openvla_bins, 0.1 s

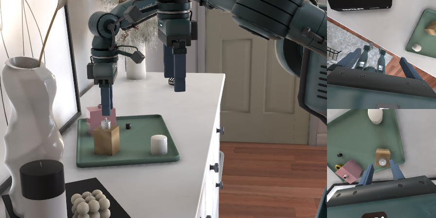R -141 -4 1374, 1 96 29, -1 29 -96, 46. L 21 -61 1089, 2 96 28, -16 -28 95, 110. Base. Camera 1467, -2 -96 -28

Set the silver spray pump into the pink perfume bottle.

127 132 129 130 128 129 107 128 128 128 128 128 128 255 128 128 128
